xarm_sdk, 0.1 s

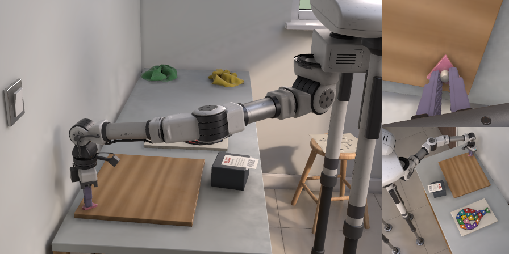R 905 140 36, 0 0 -100, -34 94 0, 12. Base. Camera 579 1520 851, 2 -92 -38, -100 -2 2
arm.set_servo_cartesian([905.0, 139.5, 35.7, -179.8, 0.1, -159.9])
arm.set_gripper_position(90)
base.move(0.0, 0.0, 0.0)

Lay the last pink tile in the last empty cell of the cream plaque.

arm.set_servo_cartesian([905.0, 139.5, 36.3, -179.8, 0.1, -159.9])
arm.set_gripper_position(47)
base.move(0.1, 0.0, 0.0)
